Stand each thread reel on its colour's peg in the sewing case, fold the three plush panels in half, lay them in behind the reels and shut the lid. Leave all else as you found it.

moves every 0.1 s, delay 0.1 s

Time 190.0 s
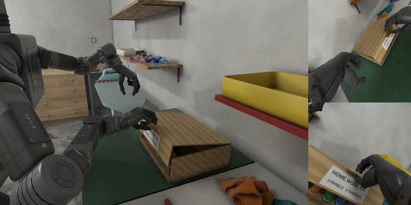C518 R497581424573561530556421524014t515532624i524561625m506561625r490540566l479539560e450566324 L469563482500600500401500514034t515478625i524429626m506428626r490459566l479461560e393538540

R497509499502500498500t501503500
R498510499502500497500
R498511499501500497500
R498512500501500497500e498503501
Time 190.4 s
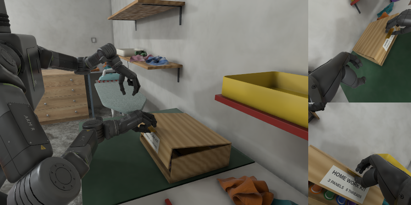C518 R497584424574559531555420523014t515532624i524561625m506561625r490540566l479539560e448568324 L469563482500600500401500514034t515478625i524429626m506428626r490459566l479461560e393538540

R498511500501500497500
R498510499502500497500
R498509499
R498508499501500498500
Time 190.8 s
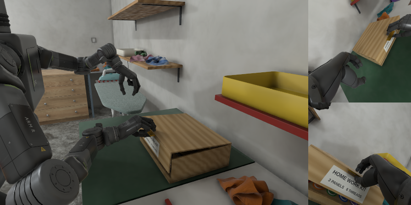C518 R496588424577556532551417522013t515533625i524561625m506561625r490540566l479539560e447569325 L469563482500600500401500514034t515478625i524429626m506428626r490459566l479461560e393538540

R499506500501500498500
R499506500501500498500
R499505500t500501499
R499504500500500499500
